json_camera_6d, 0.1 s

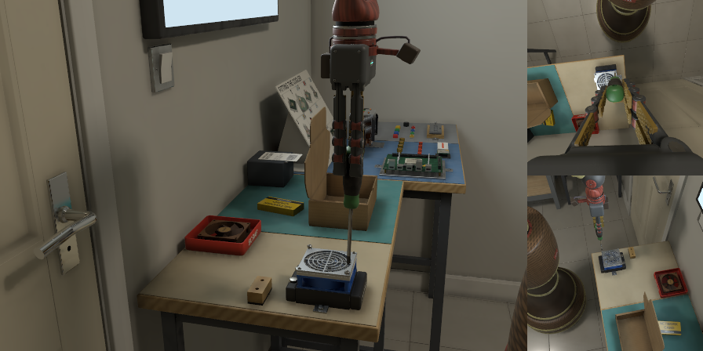R 138 -25 852, 2 95 31, -36 30 -88, 31. Camera 506, -3 -95 -30
{"arm": {"position": [0.138, -0.025, 0.852], "rotation": [0.932, 0.091, -0.351, -0.362, 0.298, -0.883], "gripper": 0.031}}

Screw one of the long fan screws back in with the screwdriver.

{"arm": {"position": [0.137, -0.028, 0.852], "rotation": [0.991, -0.068, 0.111, 0.127, 0.307, -0.943], "gripper": 0.019}}
